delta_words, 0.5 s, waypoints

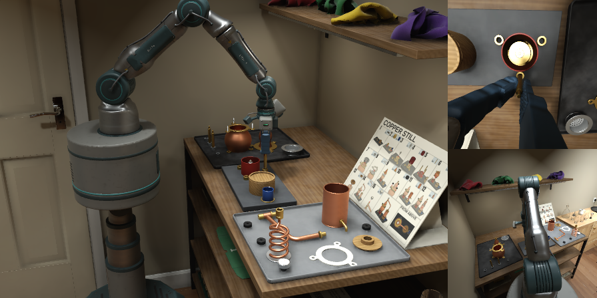R 145 720 1843, 0 100 0, 7 0 100, 11. Base. Camera 825, -1 36 93, 100 2 0

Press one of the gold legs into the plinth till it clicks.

R left 1 down 13 tipaway 0 close 11
